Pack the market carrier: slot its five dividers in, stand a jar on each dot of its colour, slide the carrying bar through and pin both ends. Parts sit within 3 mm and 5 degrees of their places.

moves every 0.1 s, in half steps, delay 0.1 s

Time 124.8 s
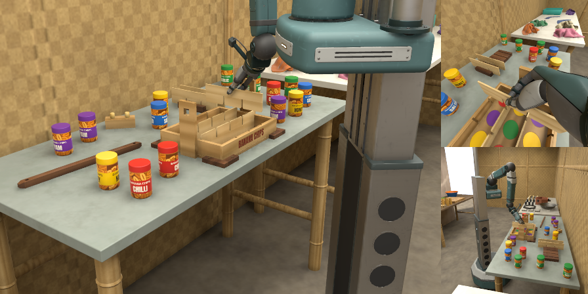C522 R508605633438576518544516588000t515538625i520551622m504552623e529476601

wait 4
R500500500
hold
hold
hold
R498504500
R496508500500500502500
R496516500
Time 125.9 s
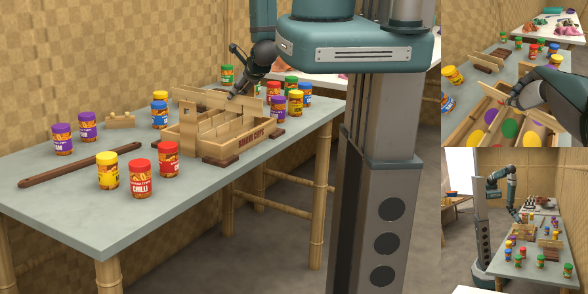C522 R508608633438576518544516588000t515538625i520551622m504552623e529478602

R498520500
R500520500
R502516500
R502512500
R500508500
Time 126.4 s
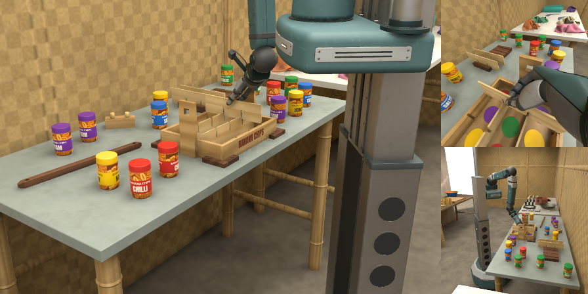C522 R508613633437576518544516588000t515538625i520551622m504552623e528483603

R500506500
hold
hold
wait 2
R500506500
R502516498
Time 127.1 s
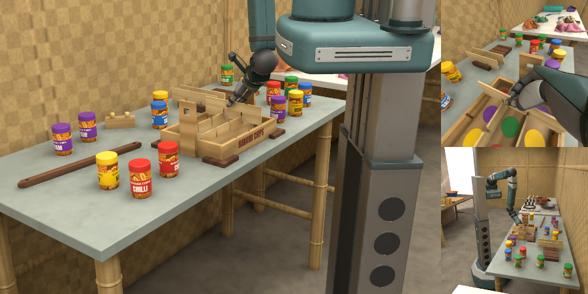C522 R508614633437576518544516588000t515538625i520551622m504552623e528484604

R502528498
R500534500
R500534500
R500530500
R502522500
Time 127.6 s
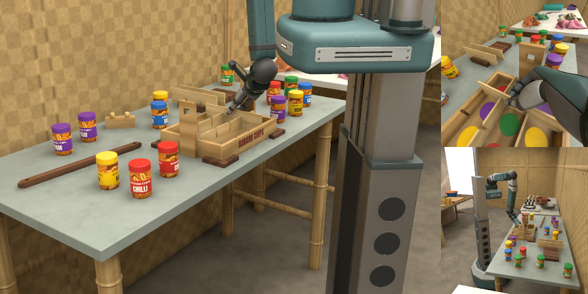C522 R508622633437576518544516588000t515538625i520551622m504552623e527492605

R502516500
hold
R500502500
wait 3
Rt502514495i500497499m500500501
Rt499500500i500499500m500499500
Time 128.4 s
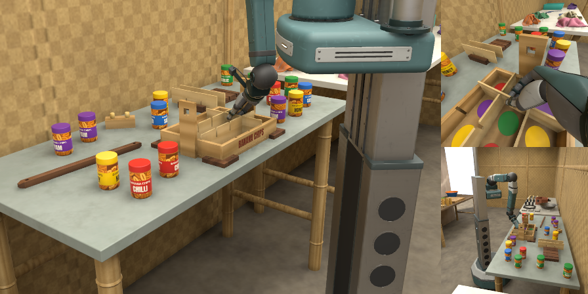C522 R508624633437576518544516588000t515538625i520551622m504552623e527494606

Rt500498500i500502500m500502500
R500500502t500496500i500503500m500504499
R500482500t500488499i500513501m500511500
R500460500t500488499i500516502m500512502
R504442492t500493499i501511502
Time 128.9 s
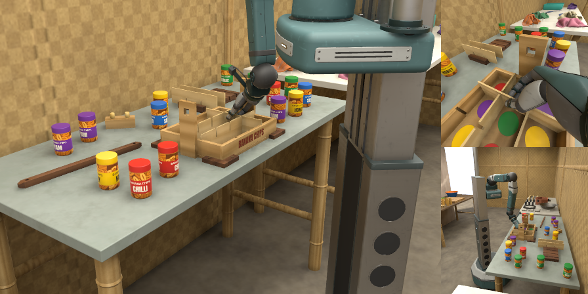C522 R508622633437576518544516588015t515530625i520560623m504560623e527490605

R508436486i501503502m500505502
R509448482500500498500t500501500
R507466482
R504484488
hold
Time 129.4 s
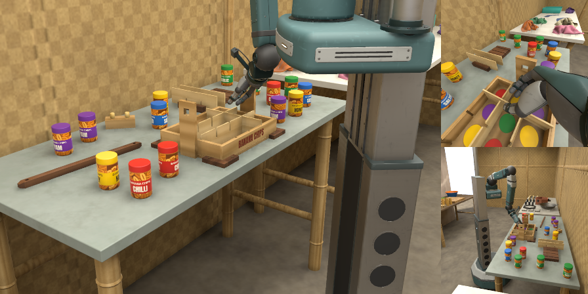C522 R510609629438576518544516588026t515526624i521567625m504567625e529479602

hold
hold
B502500499
B510500492
B525500481
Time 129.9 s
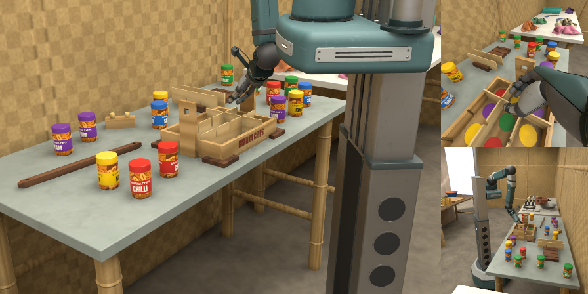C522 R510609629438576518544516588025t515526624i521567625m504567625e527479602

R496500500 B541498464
R496500500 B551497450
B555496448
R502500502 B553496452
B546496459
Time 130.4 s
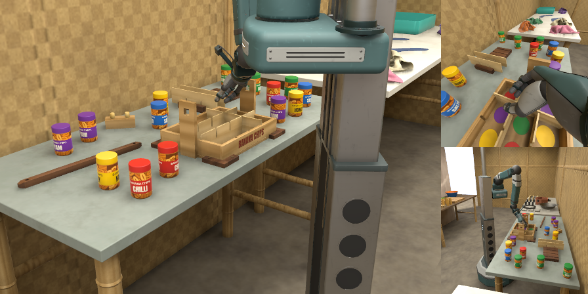C522 R498609635440576525554516583025t515526624i521567625m504567625e512479607

B533497471
B516498485
R504498499
hold
hold
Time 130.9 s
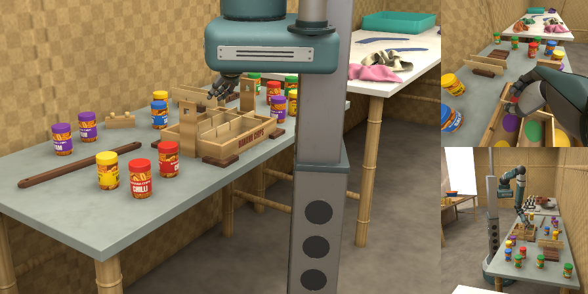C522 R495609639442576529560516579025t515526624i521567625m504567625e508479609

hold
hold
hold
hold
hold
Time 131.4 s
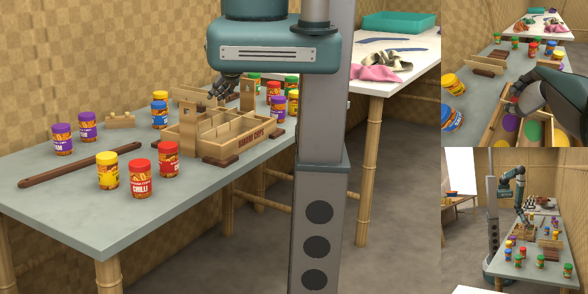C522 R494609639442576529560516579025t515526624i521567625m504567625e508479609

hold
hold
R498480511 B500500500
R494464528
R488470560500496498500
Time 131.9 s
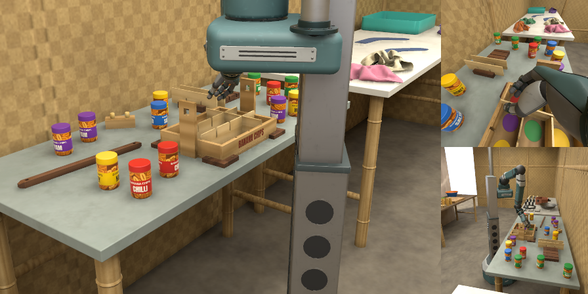C522 R494607640442576529559516579025t515526624i521567625m504567625e508477609

R482486588499494496500
R479494605499494496500
R480494609499496496500
R480494609499496496500
R480494607499494494500
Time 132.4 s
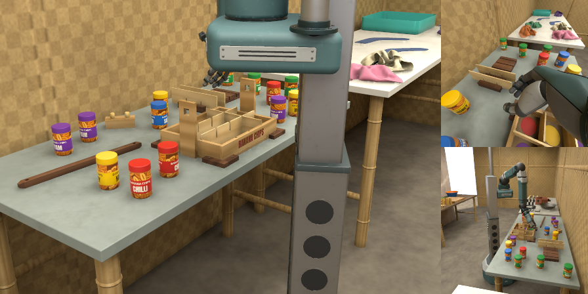C522 R489603665443578526557515581025t515526624i521567625m504567625e507474607

R480494607499494494500
R482494608499496496500
R482494608501496496500
R482496606501496496500
R483504602501496496500
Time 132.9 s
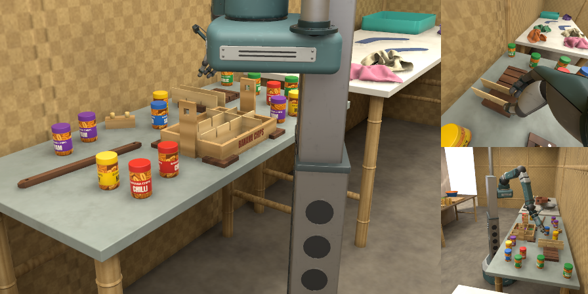C522 R483602693446581522553513584025t515526624i521567625m504567625e506484611

R485516593501496496500
R490538570
R495556542502498498500
R500558518
R501546506
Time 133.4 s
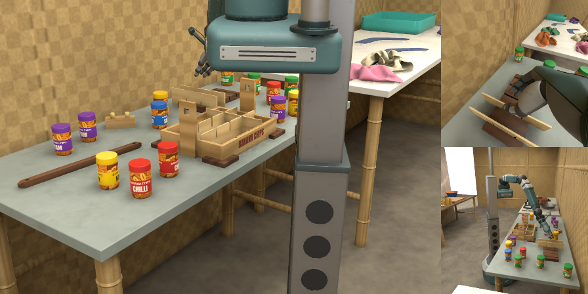C522 R479610712447583520551512585025t515526624i521567625m504567625e505505614

R502528500
hold
hold
hold
hold
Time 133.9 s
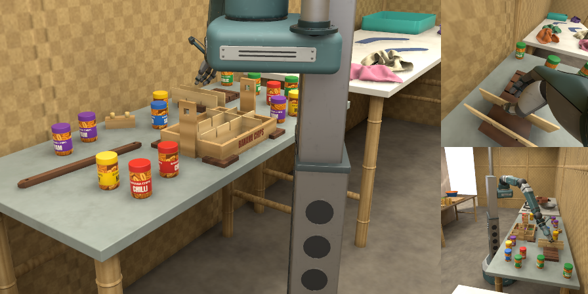C522 R479615712447583520551511585025t515526624i521567625m504567625e505508614

R500512500
R500526500
R500532500
R500530500
R502530498
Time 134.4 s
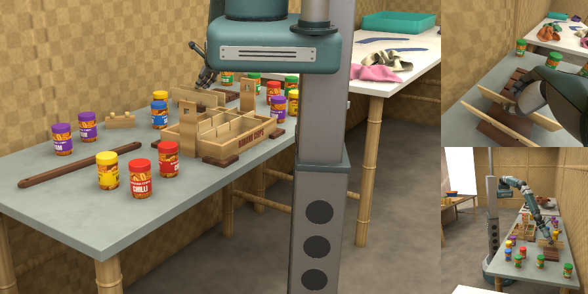C522 R479621712447583520551511585025t515526624i521567625m504567625e505514613

R502526498
R500516500
hold
hold
hold
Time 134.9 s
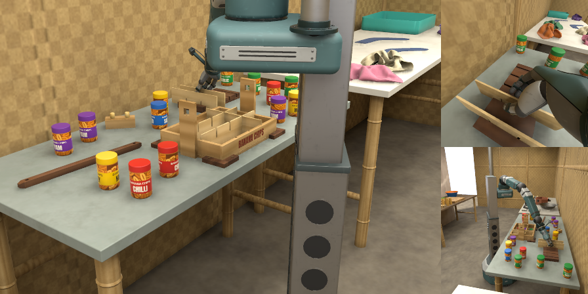C522 R479625712447583520551511585025t515526624i521567625m504567625e505519613

Rt502517499i500489499m500488499
Rt502520497i500485496
Ri500484495m501488498
Rt501508498i499488495
Rt501513497i499485494m500494499
Rt502519494i499484493m500492498
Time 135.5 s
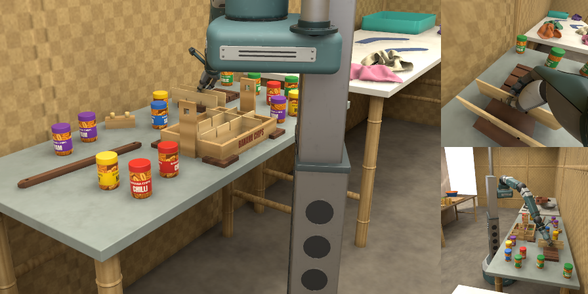C522 R479625712447583520551511585000t517539624i521554623m505555624e506518613

Rt503526490i498484492m500491496
Rt502528488i496483490m501490495
Rt502529488m501491494
Ri493484490m501491493
hold
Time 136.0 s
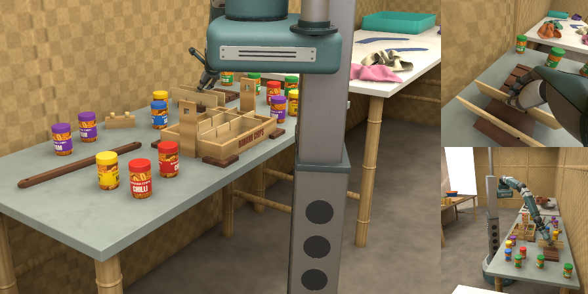C522 R479625712447583520551511585000t516539625i522551622m505552624e505518613

hold
hold
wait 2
R502502502
hold
hold
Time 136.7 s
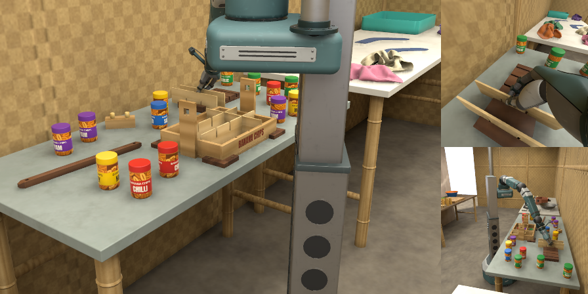C522 R479625712447583520551511585000t516539625i522551622m505552623e506519613

hold
R502480500
R502456500
R502436500
R503430493
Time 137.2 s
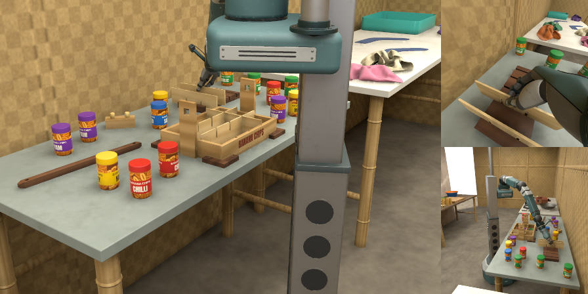C522 R480619712447583520551511585000t516539625i522551622m505552623e505510614

R504424481
R505424468
R508428453
R510438443
R510454449498500500500
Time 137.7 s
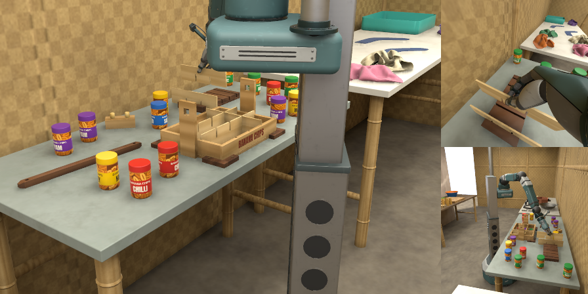C522 R482600704447582521551511585000t516538625i522551622m505552622e506485611

R507468464
R502484481
hold
hold
hold
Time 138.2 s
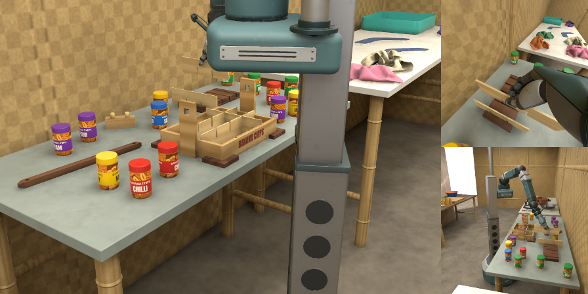C522 R483594698448583521551511585000t516538625i522550621m505552622e507478609

hold
hold
B496500500
B485500500
B470500500
B456500500
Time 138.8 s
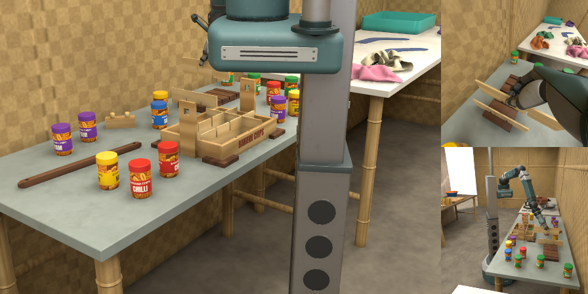C522 R486594697448583520551511585000t516538625i522550621m505551622e512478608

B447500499
B443500499
B445500500
B452500500
B464500500
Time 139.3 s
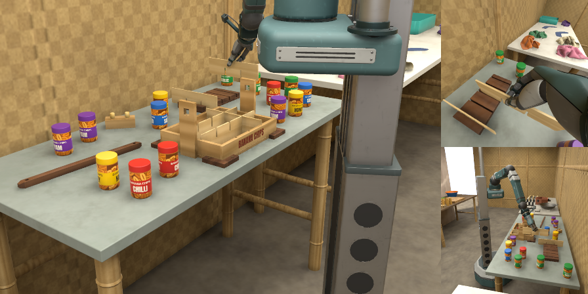C522 R514594693447583520551512585000t516538625i522550621m505551622e540478604

R498502500500500500500 B479500500
R496502501 B496500504
B512500517
R494500499 B525501536
B535502554
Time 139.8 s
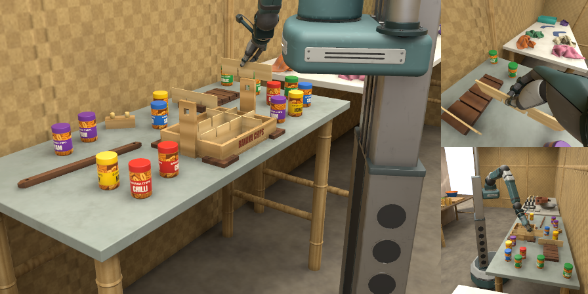C522 R514594691447582519549512587000t516538625i522550621m505551622e537478603

R496500499 B541503562
B542503562
B537502553
B528501539
R506498500 B515501521
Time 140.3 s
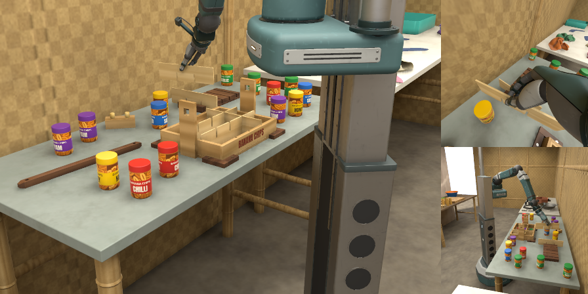C522 R459594675444583507529512595000t516538625i522550621m505551622e502478594

hold
R506498502
hold
hold
R500500496
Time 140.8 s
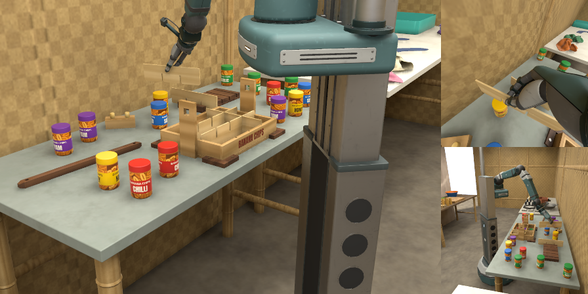C522 R454594673444583506527512595000t516538625i522550621m505551622e500478594

R515500483500502500500
R530498468
R543498446498504500500
R554498431496506502500
R560500423496508502500
